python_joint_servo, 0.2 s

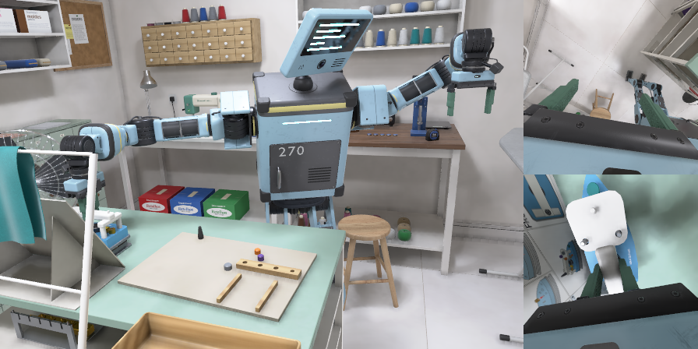R joints 84 88 -58 71 87 -95 98, 376 -701 999, 0 -1 -100, -91 41 0, 29. L joints 39 113 9 107 120 -108 20, 315 484 1226, 0 0 -100, 0 -100 0, 110. Torso joints 451. Base. Camera 1521 -241 1460, -95 5 -31, 7 100 -5
right.servo_j([1.468, 1.529, -1.005, 1.246, 1.517, -1.652, 1.707])
right.gripper.move(0.029)
left.servo_j([0.687, 1.964, 0.152, 1.863, 2.095, -1.890, 0.348])
left.gripper.move(0.110)
torso.move(0.451)
base.move(0.000, 0.000, 0.000)

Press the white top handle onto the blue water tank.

right.servo_j([1.467, 1.528, -1.004, 1.244, 1.516, -1.653, 1.706])
right.gripper.move(0.000)
left.servo_j([0.687, 1.963, 0.151, 1.864, 2.094, -1.890, 0.348])
